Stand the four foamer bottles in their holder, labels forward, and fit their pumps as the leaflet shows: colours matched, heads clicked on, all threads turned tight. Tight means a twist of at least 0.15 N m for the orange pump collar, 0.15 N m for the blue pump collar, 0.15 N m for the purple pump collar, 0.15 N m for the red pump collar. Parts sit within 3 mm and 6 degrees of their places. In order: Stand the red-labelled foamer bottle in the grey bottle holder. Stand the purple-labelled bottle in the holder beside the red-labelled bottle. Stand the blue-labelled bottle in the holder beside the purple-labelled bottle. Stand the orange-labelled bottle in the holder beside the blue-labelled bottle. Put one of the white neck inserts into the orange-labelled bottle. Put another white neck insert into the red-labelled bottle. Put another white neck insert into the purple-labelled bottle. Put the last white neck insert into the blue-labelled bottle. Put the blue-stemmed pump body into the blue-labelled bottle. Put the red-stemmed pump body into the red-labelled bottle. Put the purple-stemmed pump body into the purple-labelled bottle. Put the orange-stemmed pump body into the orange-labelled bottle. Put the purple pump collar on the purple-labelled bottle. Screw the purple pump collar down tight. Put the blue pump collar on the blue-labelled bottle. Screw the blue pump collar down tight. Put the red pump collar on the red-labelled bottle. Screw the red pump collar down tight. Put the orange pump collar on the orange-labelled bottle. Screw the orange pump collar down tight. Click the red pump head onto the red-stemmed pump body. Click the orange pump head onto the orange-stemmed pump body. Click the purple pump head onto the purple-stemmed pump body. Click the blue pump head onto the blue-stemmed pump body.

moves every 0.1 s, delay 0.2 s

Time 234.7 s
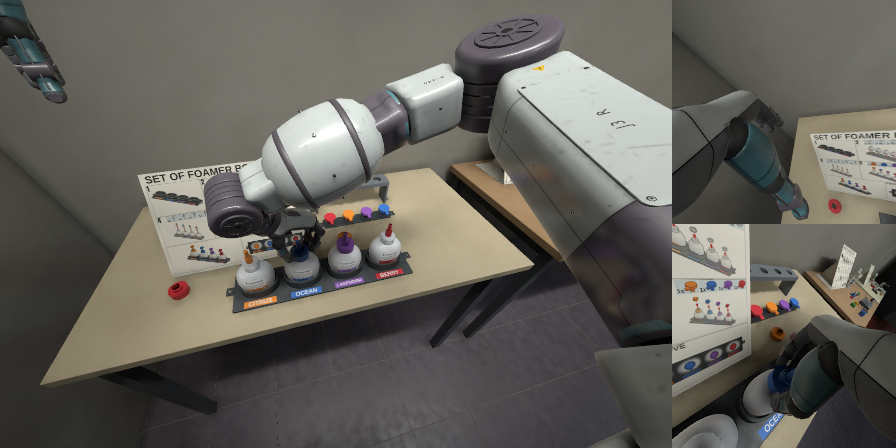C544 R475614344500600499574501567044t521524653i534588654m509589654e558519344 L392519347500600499571500430119t521514652i530370654m506370654e357471226 E486544

R501500499500460500500t500491500i500511500m500511500e528486495
R501499500500452501500t500492500i500510500m500510500
R501499500500449501500m500505500e550489491
R502500499500448501500e555490488
R501500500500447501500
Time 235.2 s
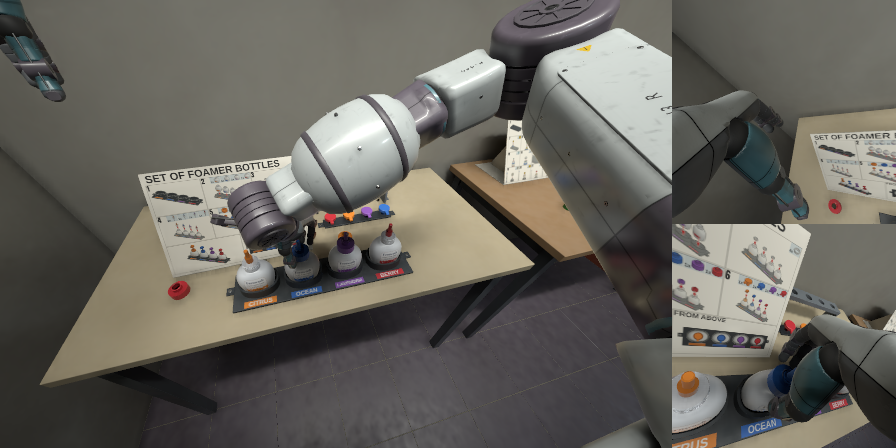C544 R475613344501600499523500597064t521516653i534600655m509601654e568513342 L392519347500600499571500430119t521514652i530370654m506370654e357471226 E486544

R501500500499447502500e561498483
R501499500499448502500e553496482
R501499500499451502500e540490483
R501501500499454502500
R500499501499463502500e510477488
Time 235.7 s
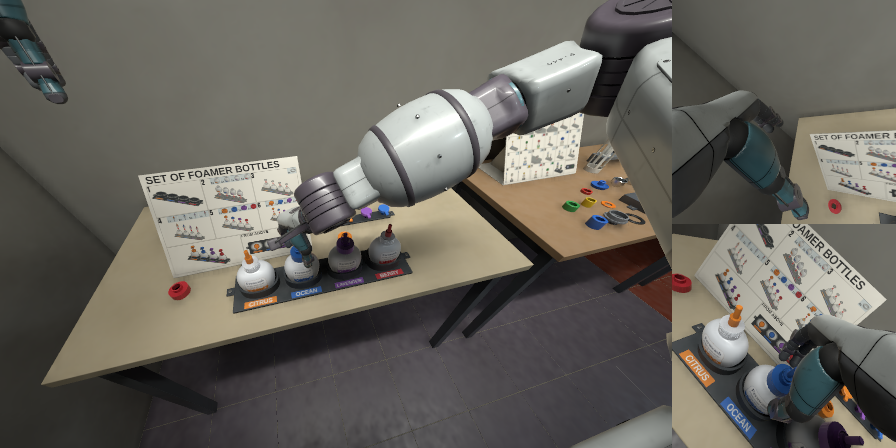C544 R475614344502600501437500577066t521515653i534601655m509601654e593510335 L392520347500600499571500430119t521514652i530370654m506370654e356472226 E486544

R499498501499475502500
R499499501499484501500
R500499501499487501500
R501500500499487500500
R501500500499487500500
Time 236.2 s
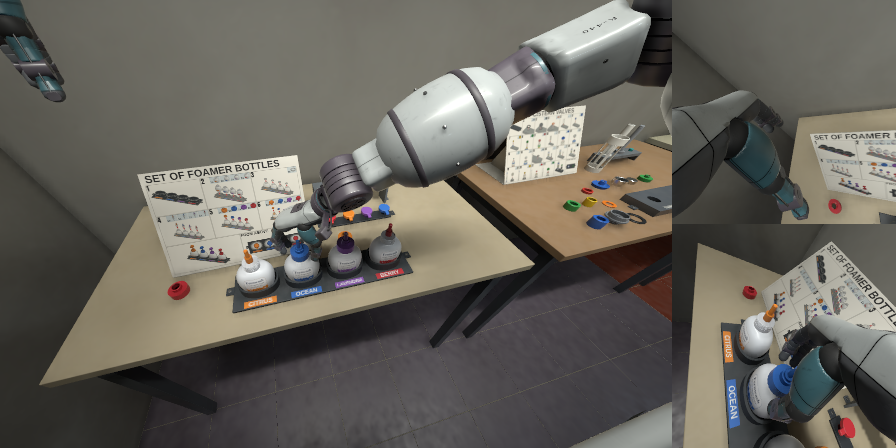C544 R475613344500600501407499537066t521515653i534601655m509601654e597500330 L392519347500600499571500430119t521514652i530370654m506370654e357471226 E486544

R499500501499487500500e479474496
R499500501499488500500t500502500e488489499
R499501501500487500500t500505500i500496500m500496500e509514504
R499500500500484500500i500498500m500499500
R501501499500482500500t501511499i500495500m500495499
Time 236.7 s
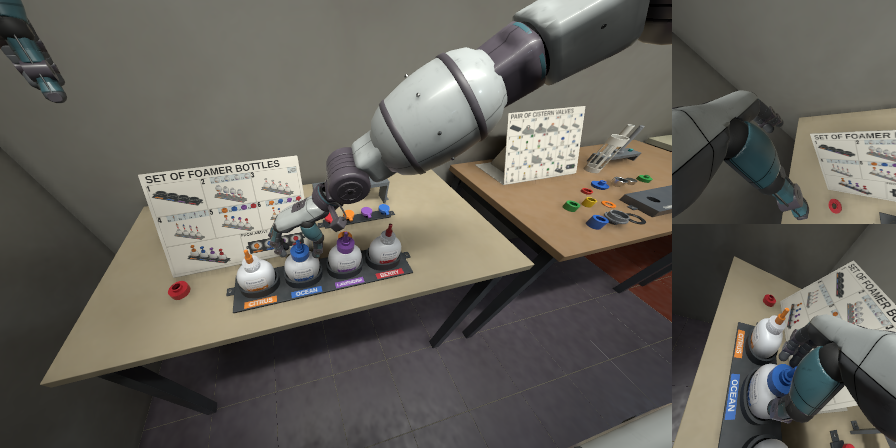C544 R475613344499600501401499515065t521516653i534601655m509601654e590489329 L392519347500600499571500430119t521514652i530370654m506370654e357471226 E486544

R502500500499481500500t500501500i500498500m500498500
R501500500500481500500t500504500i500497500m500497500
R500500500500481500500t500498501i500499500m500500501
R499500500500482501500t500502500i500496500m500497500
R500500500499486501500t500504500i500495500m500495500
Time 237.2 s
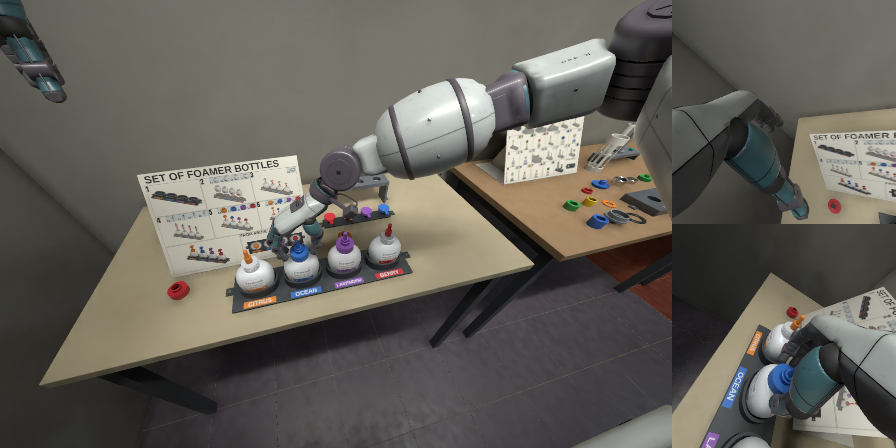C544 R475613344499600501401499484054t521523653i534596655m509596654e600510332 L392519347499600499571500430119t521514652i530370654m506370654e356471226 E486544

R500500500499492500500i500495500
Rt500504500i500495500m500495500
R499500500t500503500i500495500m500495500
Rt500499500i500495500m500495500
Rt500503500i500499500m500499500
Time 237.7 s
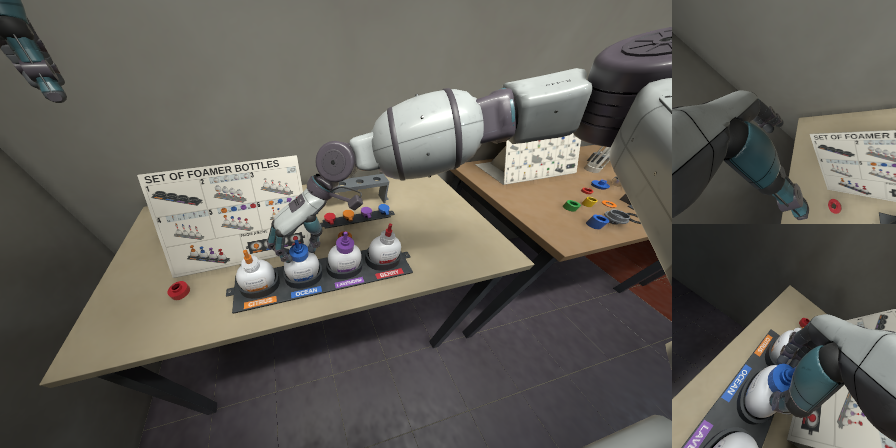C544 R475613344499600501405499467044t522526653i534590655m509591654e602520334 L392519347500600499571500430119t521514652i530370654m506370654e357471226 E486544

Rt501513498i499496499m500496499
Rt502523495i499493498m500493497
Rt502524494i499490497m500490496
Rt501524494i499488497m500488496
hold
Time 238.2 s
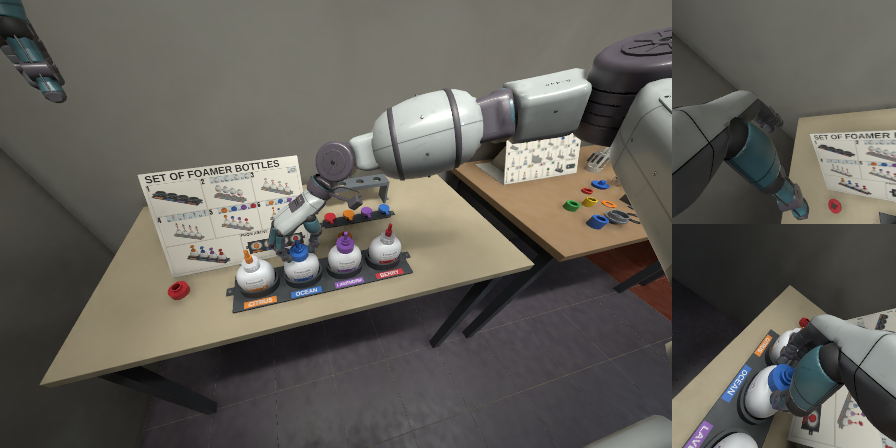C544 R475613344499600501405499468041t522528653i534588654m509590654e602520334 L392519347500600499571500430119t521514652i530370654m506370654e357471226 E486544

R500500500
hold
hold
R500501500500502500500
R501501500500505500500
R501502499500513500500e499480496
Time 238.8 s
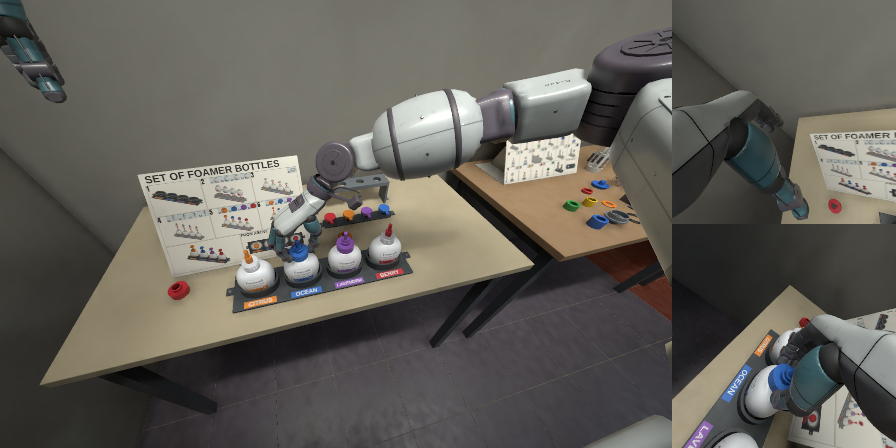C544 R475613344499600501405499468040t522528653i534587654m509589654e602520334 L392519347500600499571500430119t521514652i530370654m506370654e357471226 E486544

R501503499500522500500
R500502499501525500500
R500502500501521500500e479451493
R500502500500517499500
R501502501500516499500e473457493
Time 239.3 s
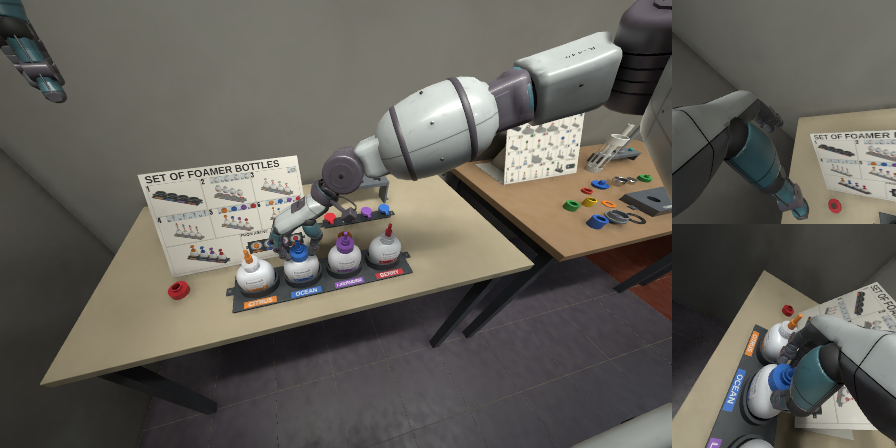C544 R475613344499600501400499497040t521528653i534587654m509589654e600508332 L392519347500600499571500430119t521514652i530370654m506370654e357471226 E486544

R501503500500516499500e482473495
R501503499500515500500
R500503499500517500500e518526504
R500503501500523500500
R501503502500529499500
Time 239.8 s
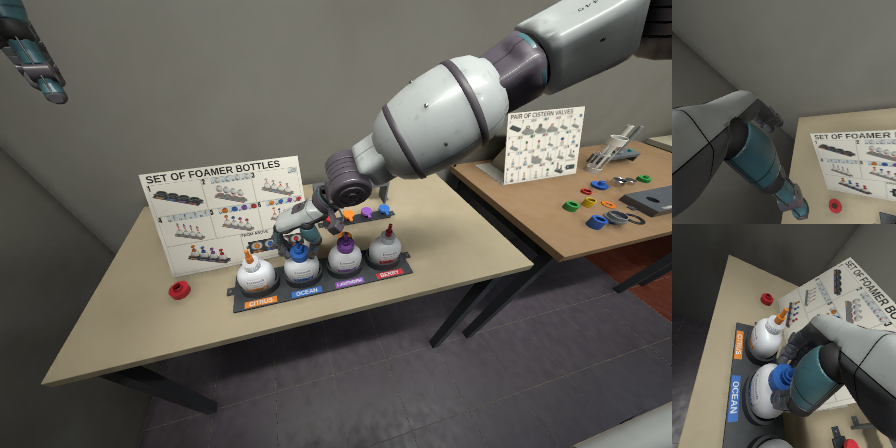C544 R475614344499600500403499524040t521528653i534587654m509589654e592493330 L392519347500600499571500430119t521514652i530370654m506370654e357471226 E486544

R500502502501534499500t503523494i498489498
R499502501501541500500
R499502500501546500500e480523514
R499502501501549499500
R499502501501549499500e452507518
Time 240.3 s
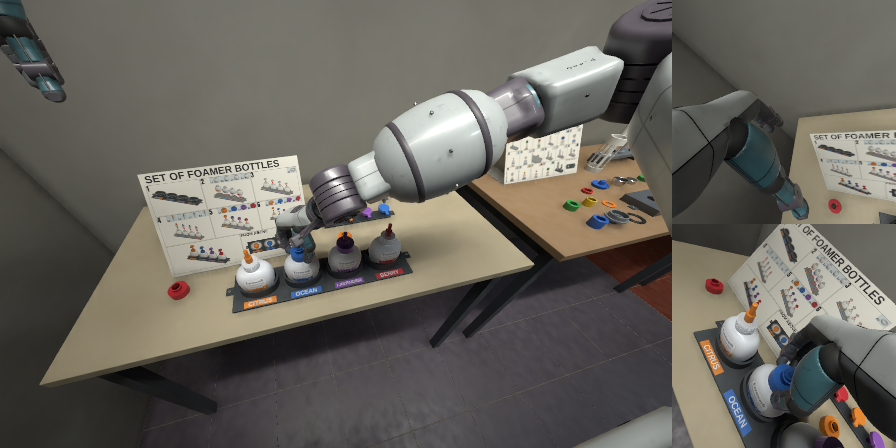C544 R475613343499600499432500573040t521528653i534587654m509589654e600512333 L392519347500600499571500430119t521514652i530370654m506370654e357471226 E486544

R499502501501549499500
R499502501501549498500e443506516
R500503500500549498500e442504513
R499502500500548498500e445501509
R500502500500547498500e453507507
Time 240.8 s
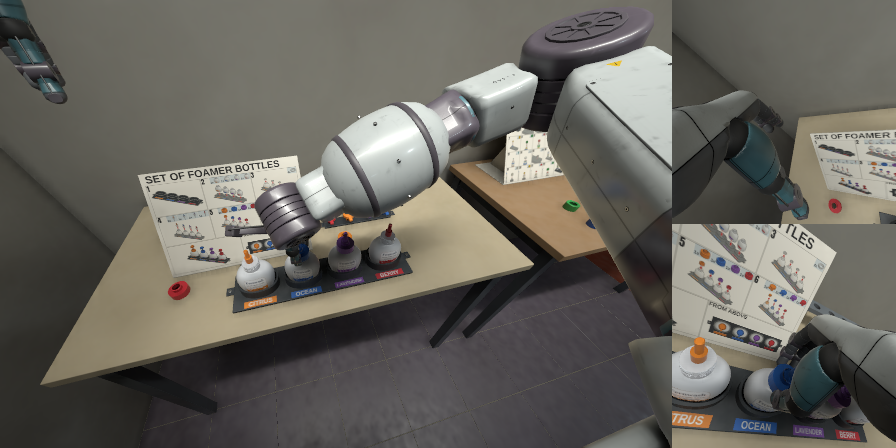C544 R475614344498600499510501599040t522528653i534587654m509589654e579517341 L392519347499600499571500430119t521514652i530370654m506370654e357471226 E486544

R500502500500542498500
R500502500499531498500e473507503
R500502500499520498500t502515497i499493499m499492498e478496500
R500501500t500504500i500498500m500498500
R500500500499503499500t500499500i500501500m500501500
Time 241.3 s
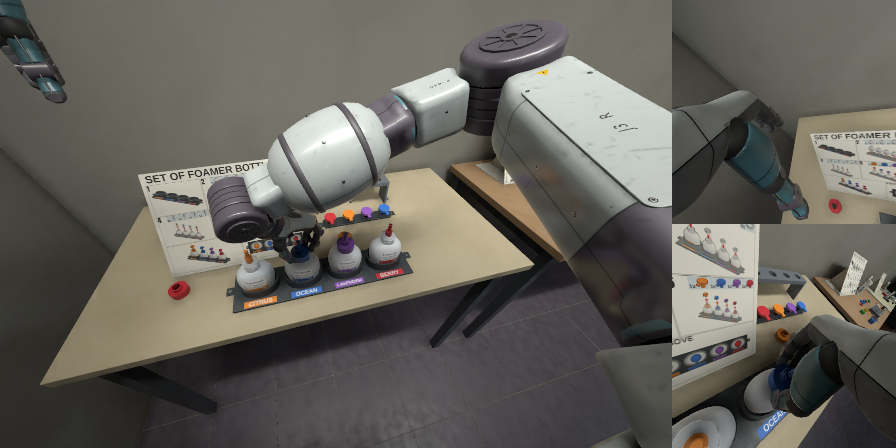C544 R475614344499600500571501570040t522528653i534587654m509589654e560520344 L392519347500600499571500430119t521514652i530370654m506370654e357471226 E486544

hold
R501500500500499500500i500501500m500501500
R501500500500493500500t500500499i500501500m500501500
R501500500500483500500t500497500i500504500m500504500
R501500500500470500500t500492500i500509500m500509500e521489497
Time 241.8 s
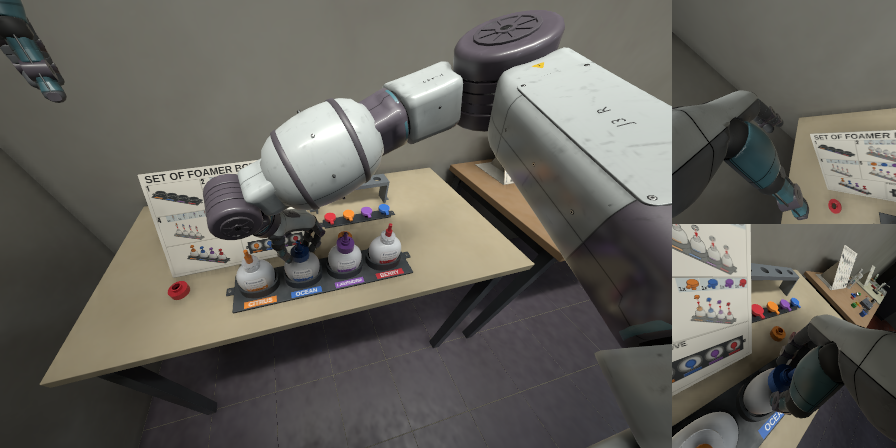C544 R475614344499600499574501568044t522526653i534589655m509591654e557518344 L392519347500600499571500430119t521514652i530370654m506370654e357471226 E486544

R501500499500458500500t500489500i500511500m500511500
R501499499500451500500m500507500e543485493
R502500499500448501500t500496500m500502500e552488490
R501499500500447501500
R501501499499447501500e558495485
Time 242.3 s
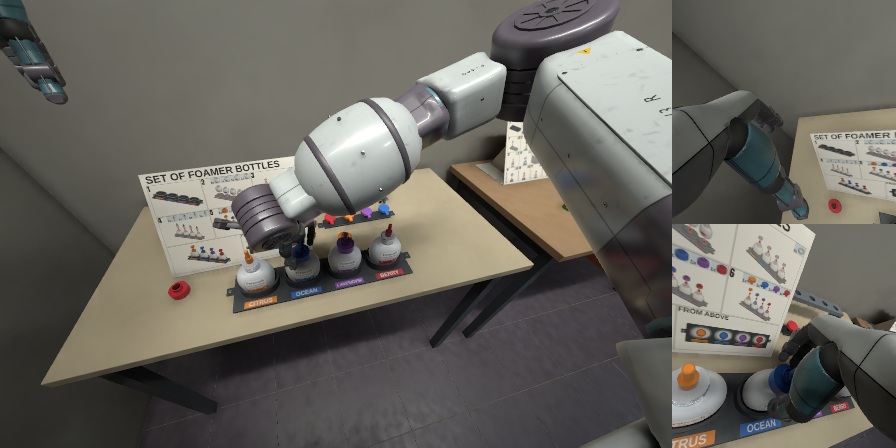C544 R475615344501600500519500598066t521515653i534600655m509602654e568514342 L392520347500600499571500430119t521514652i530370654m506370654e357472226 E486544

R500499500499447502500
R501499500499449502500e551493482
R501499500499452502500
R500498501499455502500e519479486
R500500501499466502500
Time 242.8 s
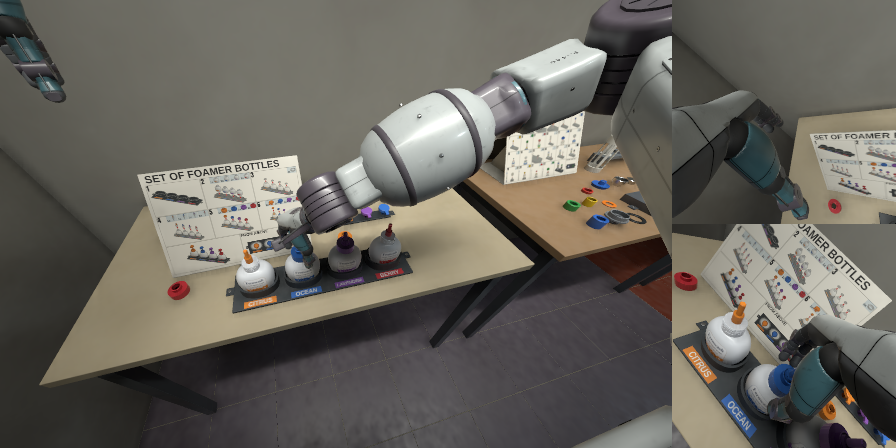C544 R475614344502600501434501575066t521515653i534601655m509601654e593510335 L392519347500600499571500430119t521514652i530370654m506370654e357472226 E486544

R499498502499478502500
R500500500499486501500
R500499501499489501500e490481496
R500500499499489500500
R500500500500489500500
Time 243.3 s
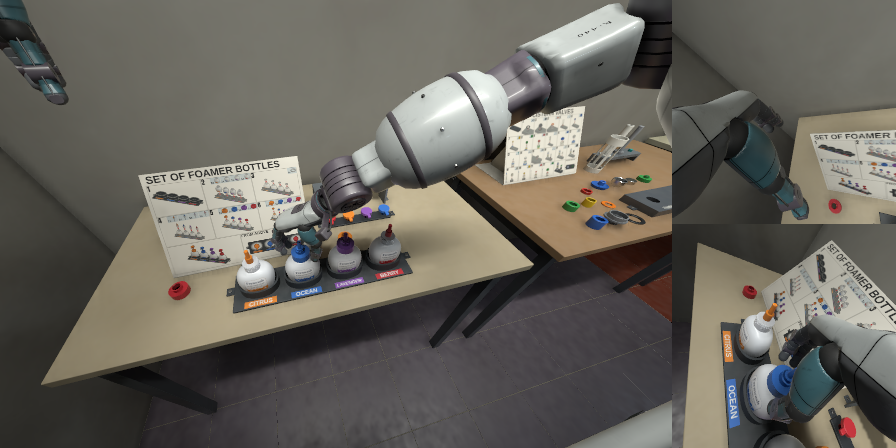C544 R475614344500600501407499537066t521515653i534601655m509601654e597500331 L392520347500600499571500430119t521514652i530370654m506370654e357471226 E486544

R500500500500489500500
R500500500499489500500e479475495
R500499501500489500500e487486497
R499500501500488500500t500505500i500496500m500497500e509515504
R499501500500485500500t500504500i500499500m500499500
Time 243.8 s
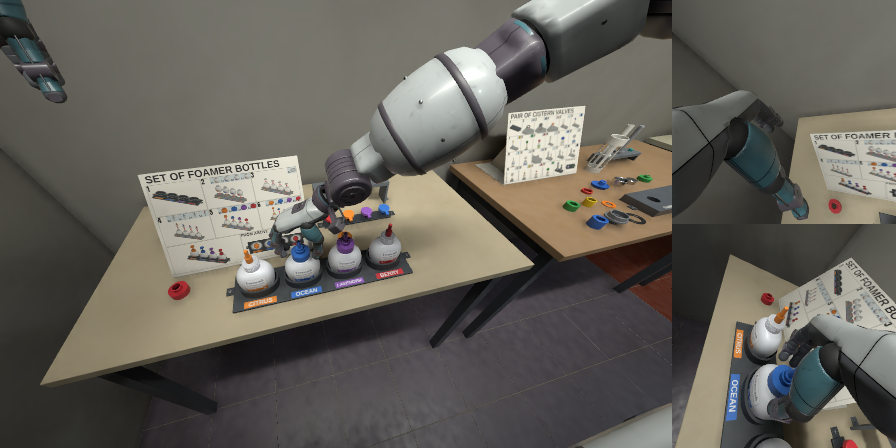C544 R475614344499600501402499518066t521515653i534601655m509601654e588488328 L392519347500600499571500430119t521514652i530370654m506370654e357471226 E486544

R501501499499482500500t500511500i499495500m500496500
R502500501499480500500t500502500i500498500m500498500
R501500501500480500500t500504500i500497500m500498500
R499500500500481500500t500509499i500494499m500494499
R499500499500482501500t500501500i500497500m500497500
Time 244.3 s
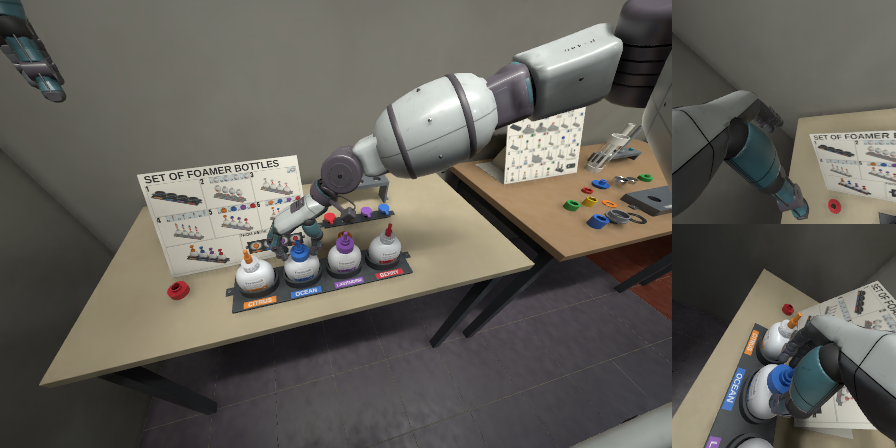C544 R474613344499600501401499490055t521522653i534597655m509598654e598506331 L392519347499600499571500430119t521514652i530370654m506370654e356471225 E486544

R500500499499486501500t500503500i500495500m500496500
Rt500502501i500496501m500496501
R500500501t500503500
Rt500499500i500495500m500495500
Rt500504499i500497499m500498499
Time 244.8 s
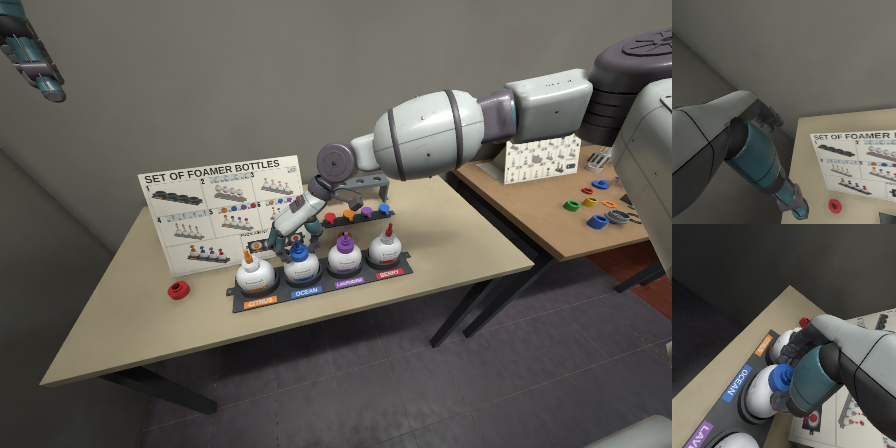C544 R475613344498600501405498468044t522527653i534590655m509592655e602520334 L392519347500600499571500430119t521514652i530370654m506370654e357471225 E486544

Rt501514497i499494498m500495498
Rt502524495i499492498m500492497
Rt502524494i499490498m500490497
Ri499489498
Ri499488498m499489497
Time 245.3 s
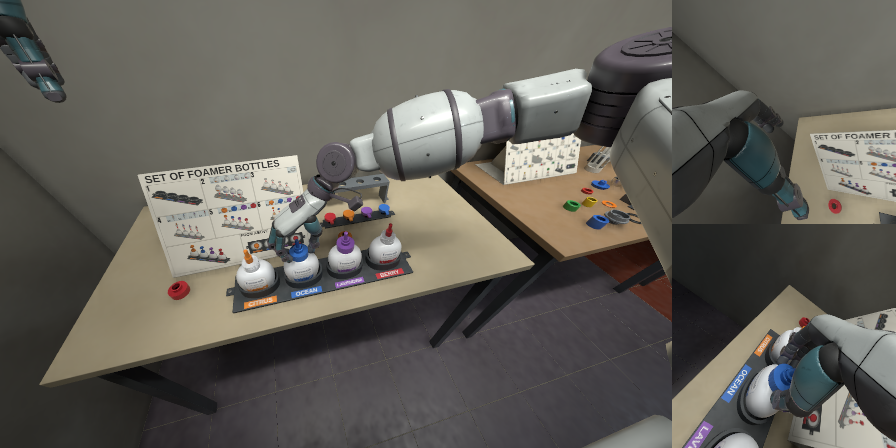C544 R475613344498600500405499468040t522529653i534588654m509590654e602520334 L392519347500600499571500430119t521514652i530370654m506370654e357471226 E486544

Rt502522495
hold
hold
R500501500500501500500
R501502499500505500500
R501502499500514499500e498477496
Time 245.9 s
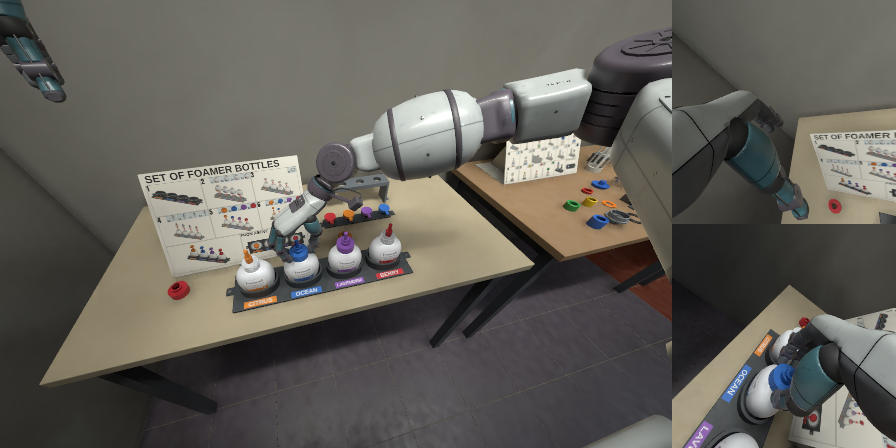C544 R475613344498600500405499468040t522529653i534588655m508590654e602520334 L392519347500600499571500430119t521514652i530370654m506370654e357471226 E486544

R501503499501523499500
R500502499501524500500
R501502499500519500500e484457493
R501503500500514500500
R501503501500512499500
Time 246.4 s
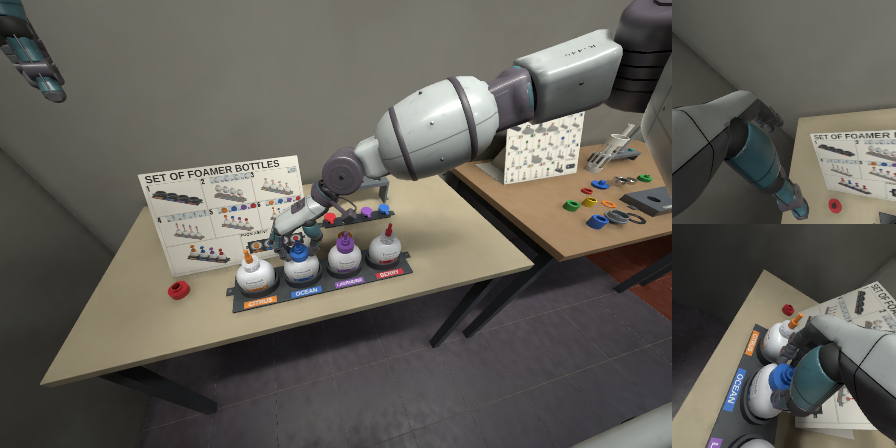C544 R475614344499600501400499497040t521529653i534588655m508590654e600508332 L392519347500600499571500430119t521514652i530370654m506370654e357471226 E486544

R501502501500512499500e470459493
R501502500500512499500e477470494
R501502499500512499500
R500503499500512500500
R500503501501517500500
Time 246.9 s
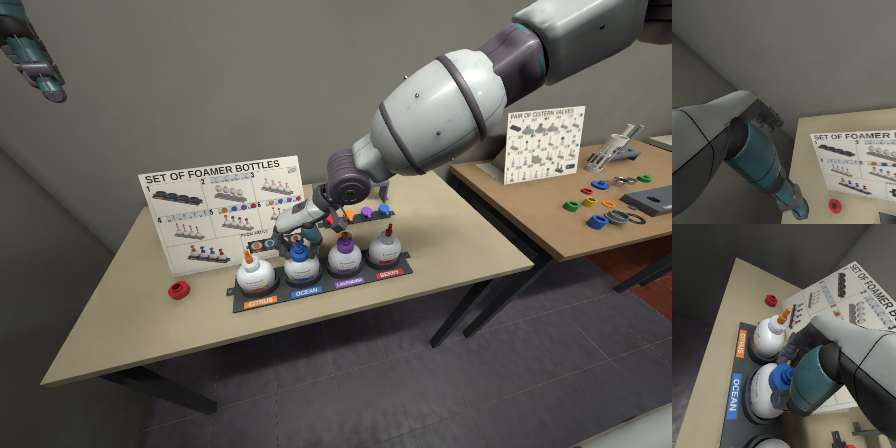C544 R475614343499600500402499518040t521529653i534587655m508590654e589489329 L392519347500600499571500430119t521514652i530370654m506370654e357471226 E486544

R500503501501526499500e530551510
R500502502501533499500e520547510
R500502501501539500500e504535510
R499503501501546500500
R498503501501550500500e468519517
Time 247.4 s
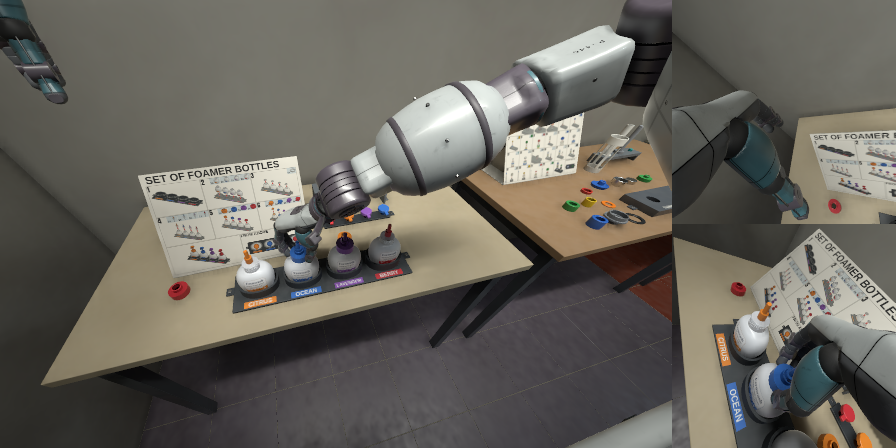C544 R474615343500600500417500556040t521529653i534587655m508590654e598506332 L392519347499600499571500430119t521514652i530370654m506370654e356472226 E486544

R499502501500551499500
R499502501500549499500e446506516
R499503501501547498500 Le500500500
R499502500501542498500
R499502501500538498500
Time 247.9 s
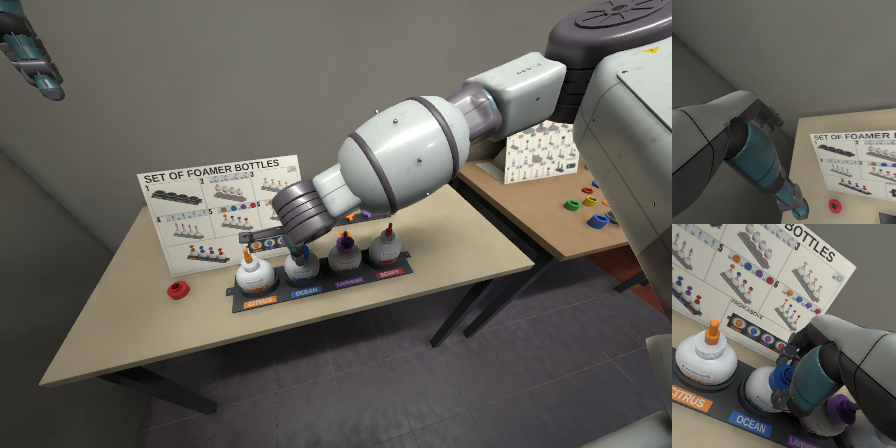C544 R474613343498600499487501599039t521529653i534587655m508590654e585513338 L392518346500600499571500430119t521514652i530370654m506370654e357470225 E486544

R500504500499535498500e460505507
R501502501500533498500t508522495i497490497m500489497e462501505
R501502500500532498500
R500502500499531498500e475511504
R500502501499526498500
